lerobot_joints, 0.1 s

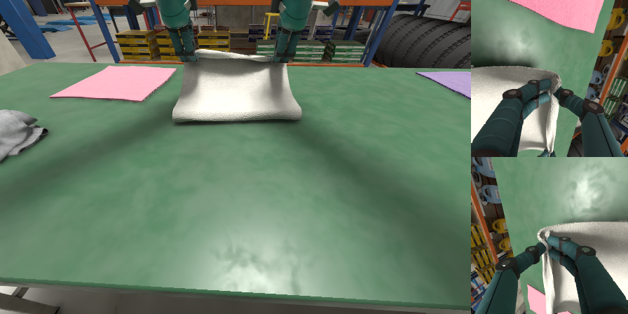R joints 107 31 -116 57 -77 41 47, 701 -109 915, 47 5 -88, -88 -2 -48, 1, tips 0 -13 146, 12 5 147, -12 5 147. L joints 100 35 -100 60 -93 49 51, 693 109 919, 47 -5 -88, 88 -1 47, 0, tips 0 12 145, 12 -5 146, -12 -5 145. Torso joints 479. Base. Head 0 43. Camera 191 0 1038, 73 0 -68, 0 -100 0
{"right_j1.pos": 106.7, "right_j2.pos": 31.2, "right_j3.pos": -116.2, "right_j4.pos": 56.8, "right_j5.pos": -76.6, "right_j6.pos": 40.5, "right_j7.pos": 47.3, "right_grip.pos": 1, "right_thumb_x.pos": 0.0, "right_thumb_y.pos": -13.1, "right_thumb_z.pos": 146.3, "right_index_x.pos": 11.5, "right_index_y.pos": 4.7, "right_index_z.pos": 146.8, "right_middle_x.pos": -11.5, "right_middle_y.pos": 5.3, "right_middle_z.pos": 146.7, "left_j1.pos": 100.3, "left_j2.pos": 35.1, "left_j3.pos": -99.8, "left_j4.pos": 60.3, "left_j5.pos": -92.7, "left_j6.pos": 49.3, "left_j7.pos": 51.4, "left_grip.pos": 0, "left_thumb_x.pos": 0.0, "left_thumb_y.pos": 12.2, "left_thumb_z.pos": 145.4, "left_index_x.pos": 11.5, "left_index_y.pos": -4.8, "left_index_z.pos": 146.4, "left_middle_x.pos": -11.5, "left_middle_y.pos": -5.3, "left_middle_z.pos": 145.4, "t1.pos": 478.8, "forward.pos": 0.0, "left.pos": 0.0, "turn_left.pos": 0.0, "pan.pos": 0.0, "tilt.pos": 42.9}

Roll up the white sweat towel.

{"right_j1.pos": 104.5, "right_j2.pos": 29.3, "right_j3.pos": -116.3, "right_j4.pos": 53.3, "right_j5.pos": -77.5, "right_j6.pos": 38.7, "right_j7.pos": 46.8, "right_grip.pos": 0, "right_thumb_x.pos": 0.0, "right_thumb_y.pos": 12.8, "right_thumb_z.pos": 131.9, "right_index_x.pos": 11.5, "right_index_y.pos": -14.1, "right_index_z.pos": 136.8, "right_middle_x.pos": -11.5, "right_middle_y.pos": -14.0, "right_middle_z.pos": 136.5, "left_j1.pos": 98.5, "left_j2.pos": 33.1, "left_j3.pos": -100.1, "left_j4.pos": 56.9, "left_j5.pos": -94.1, "left_j6.pos": 47.0, "left_j7.pos": 51.0, "left_grip.pos": 0, "left_thumb_x.pos": 0.0, "left_thumb_y.pos": -11.4, "left_thumb_z.pos": 132.8, "left_index_x.pos": 11.5, "left_index_y.pos": 13.3, "left_index_z.pos": 137.2, "left_middle_x.pos": -11.5, "left_middle_y.pos": 11.0, "left_middle_z.pos": 137.5, "t1.pos": 479.0, "forward.pos": 0.0, "left.pos": 0.0, "turn_left.pos": 0.0, "pan.pos": 0.0, "tilt.pos": 42.9}
